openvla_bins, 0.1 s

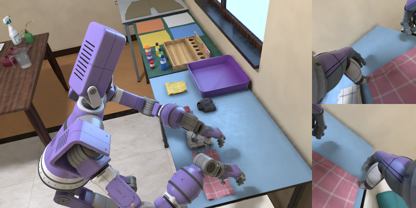R 323 333 1143, 20 73 66, 96 -28 2, 43, tips 15 18 124, 21 76 125, 4 76 125, -13 76 122. L 289 207 1291, 19 73 65, -97 24 2, 41, tips 15 -19 125, 21 -75 126, 4 -75 126, -13 -75 122. Base. Camera 1876, -13 -74 -66

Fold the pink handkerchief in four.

128 128 127 128 128 128 116 128 128 128 128 128 128 128 128 128 128 128 128 128 127 127 128 128 128 116 128 128 128 128 128 128 128 128 128 128 128 128 128 128 128
